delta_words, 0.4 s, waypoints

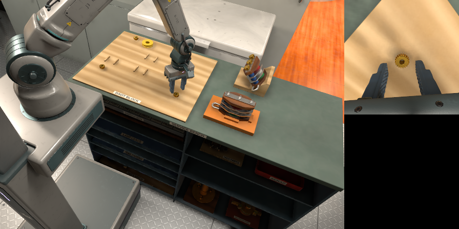R 75 728 770, 0 100 0, -89 0 -46, 41. Base. Camera 1585, 6 76 65, 100 -7 0

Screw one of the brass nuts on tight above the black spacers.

R down 29 away 1 tipaway 0
